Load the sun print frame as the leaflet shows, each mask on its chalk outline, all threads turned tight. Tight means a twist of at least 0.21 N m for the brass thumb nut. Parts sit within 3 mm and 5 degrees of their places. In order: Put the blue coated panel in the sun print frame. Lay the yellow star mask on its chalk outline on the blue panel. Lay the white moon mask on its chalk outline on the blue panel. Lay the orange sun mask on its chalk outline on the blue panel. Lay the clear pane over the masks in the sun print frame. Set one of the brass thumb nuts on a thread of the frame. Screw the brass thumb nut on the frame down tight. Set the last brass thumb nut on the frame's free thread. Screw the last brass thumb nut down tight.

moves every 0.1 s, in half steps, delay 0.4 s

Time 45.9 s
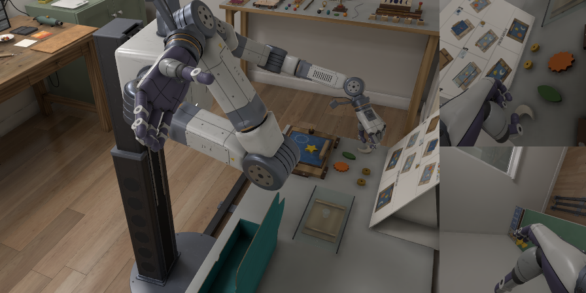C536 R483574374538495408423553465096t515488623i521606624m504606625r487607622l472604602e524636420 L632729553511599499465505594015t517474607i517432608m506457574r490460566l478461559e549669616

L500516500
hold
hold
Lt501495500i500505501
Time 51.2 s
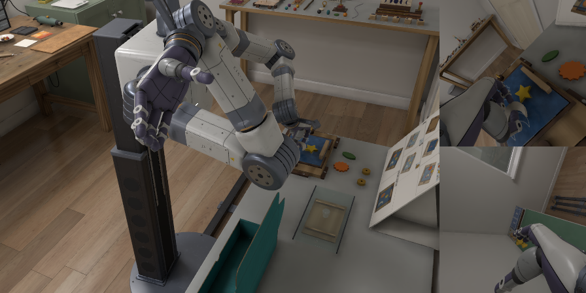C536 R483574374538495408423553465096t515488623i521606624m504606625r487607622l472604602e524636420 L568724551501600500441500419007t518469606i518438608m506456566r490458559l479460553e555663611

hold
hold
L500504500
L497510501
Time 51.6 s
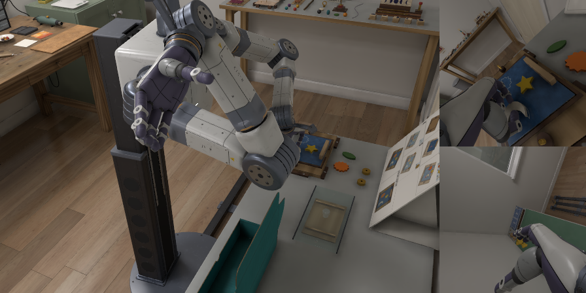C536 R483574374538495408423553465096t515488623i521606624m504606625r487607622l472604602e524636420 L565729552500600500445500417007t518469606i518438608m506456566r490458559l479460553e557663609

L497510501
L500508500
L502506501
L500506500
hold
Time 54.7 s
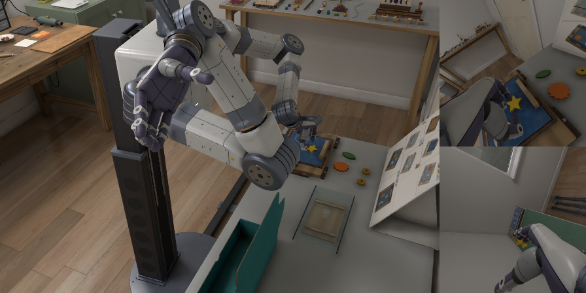C536 R483574374538495408423553465096t515488623i521606624m504606625r487607622l472604602e524636420 L579719544523597492442507419015t517474606i517432608m506457574r490460566l479461560e561657607

L542496478
L519498491
hold
hold
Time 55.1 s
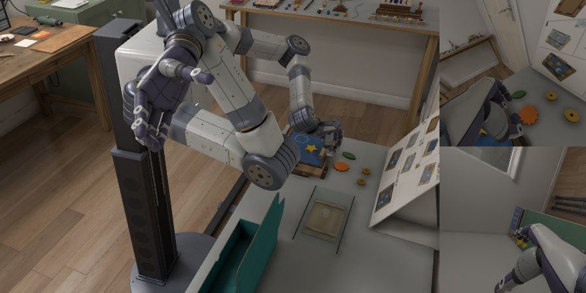C536 R483574374538495408423553465096t515488623i521606624m504606625r487607622l472604602e524636420 L599718534534593489439513421015t517474606i517432608m506457574r490460566l479461560e565655599

hold
hold
Lt500502504i499496506
Lt500512514i497485515
Lt502525518i498471516
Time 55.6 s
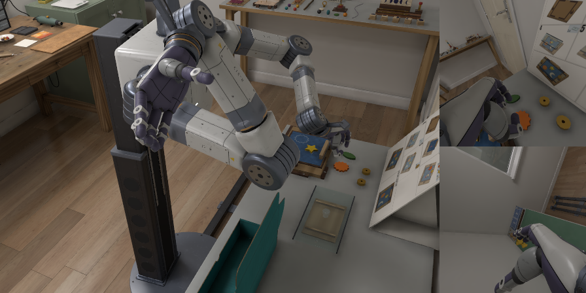C536 R483574374538495408423553465096t515488623i521606624m504606625r487607622l472604602e524636420 L603717532534593489439513422015t517474606i517432608m506457574r490460566l479461560e566655596

Lt501532513i500468509
Lt500527504
Lt497514499
Lt497506498
hold
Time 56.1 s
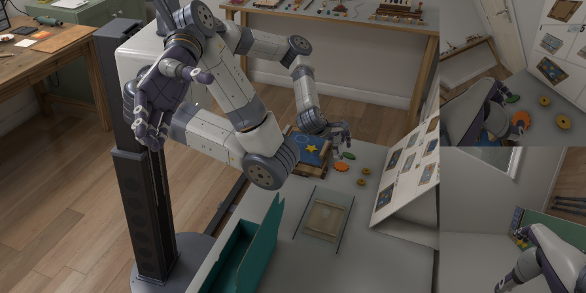C536 R483574374538495408423553465096t515488623i521606624m504606625r487607622l472604602e524636420 L603717532534593488439513422043t519491623i514409625m506457574r490460566l479461560e566655596

Lt498495501i499505501
L500506500501500503500t499484501i499512501
L500512500501500507500t500484501i500512500
L502514501504500510500t500487500
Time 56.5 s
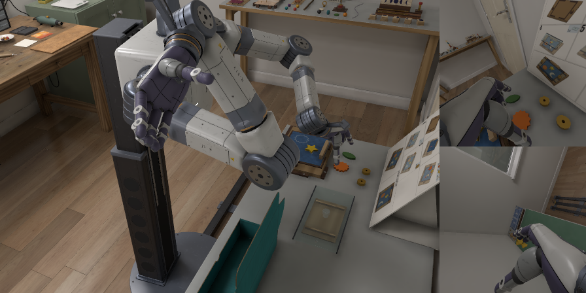C536 R483574374538495408423553465096t515488623i521606624m504606625r487607622l472604602e524636420 L603717532534593488439513422070t516512623i516396624m506457574r490460566l479461560e566655596

L504514500505502513500t500489500i500508499
L503514499505500515500t500493500
L503512499504500517500t500495500i500507500
L502512501506500518500t500497500
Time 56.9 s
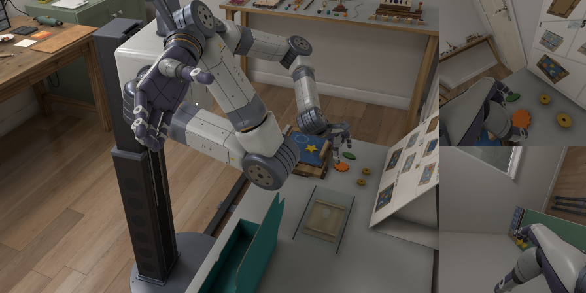C536 R483574374538495408423553465096t515488623i521606624m504606625r487607622l472604602e524636420 L602719532531594489439511422049t515497624i515409626m506457574r490460566l479461560e566655596

L504512502506500518500t500493500i500507500m500500497r500500498l500500498
L503514499506500518500t500499500i500503500m500499500r499500500l500501500
L503514499506500518500t500495500i500507500m500500498r500500499l500500499
L503514499506500516500t500503500i500498500m500500502r500500501l500500501
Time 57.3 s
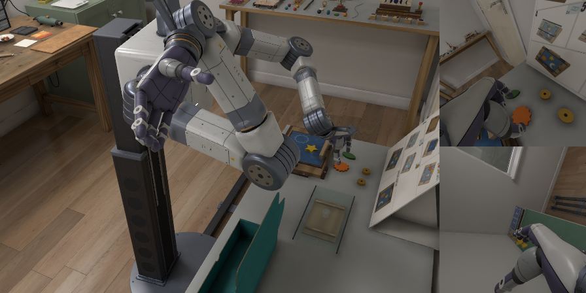C536 R483574374538495408423553465096t515488623i521606624m504606625r487607622l472604602e524636420 L603722532521597492437507422037t515489624i515417625m506457574r490460566l479461560e566655595

L503514499506500516500r500500501e506496485
L503516499505500513500
L502516501504500510500
L501520503
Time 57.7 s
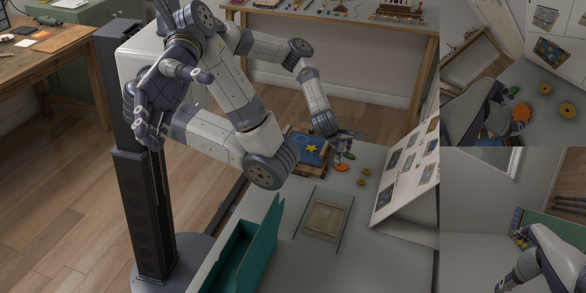C536 R483574374538495408423553465096t515488623i521606624m504606625r487607622l472604602e524636420 L603724532509600497437503423030t515485624i515423625m506456573r490460565l479461559e567655592

L500520500
L500520500
L500516500
L500512500
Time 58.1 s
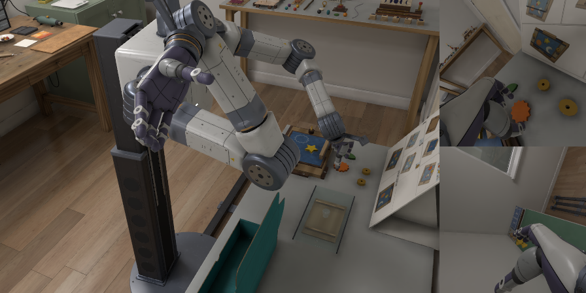C536 R483574374538495408423553465096t515488623i521606624m504606625r487607622l472604602e524636420 L603728532501600500437500423035t515488624i515419625m506457575r490460566l479461560e568655590

L500510500
L500506500
hold
Lt500494500i500505500
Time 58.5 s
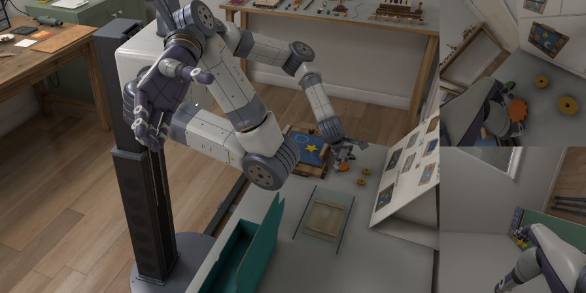C536 R483574374538495408423553465096t515488623i521606624m504606625r487607622l472604602e524636420 L603731532500600500437500423035t515488624i515419625m506457575r490460566l479461560e567657589

hold
Li500505500
Lt500498500i500501500
Lt501494500i501505500m500500498r500500499l500500499
Lt501492499i501507499m500500497r500500497l501500497
